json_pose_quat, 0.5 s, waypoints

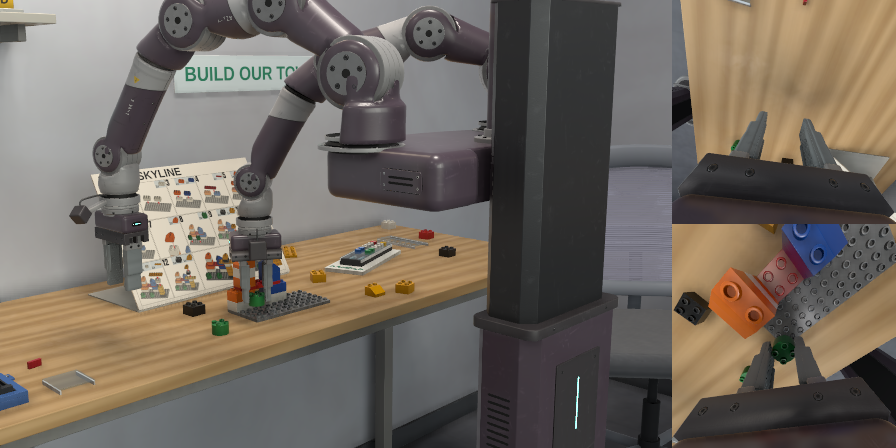R 416 118 831, 0 0 -100, -51 -86 0, 30. L 483 360 893, 1 0 -100, 100 6 1, 47. Base. Camera -775 1046 1261, 71 -68 -19, -69 -72 -1
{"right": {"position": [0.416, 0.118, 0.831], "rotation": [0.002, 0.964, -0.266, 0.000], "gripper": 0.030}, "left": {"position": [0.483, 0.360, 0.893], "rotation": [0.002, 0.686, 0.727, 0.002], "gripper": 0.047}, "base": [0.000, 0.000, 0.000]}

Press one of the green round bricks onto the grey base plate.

{"right": {"position": [0.417, 0.121, 0.818], "rotation": [0.000, 0.965, -0.262, 0.000], "gripper": 0.000}, "left": {"position": [0.483, 0.359, 0.893]}}
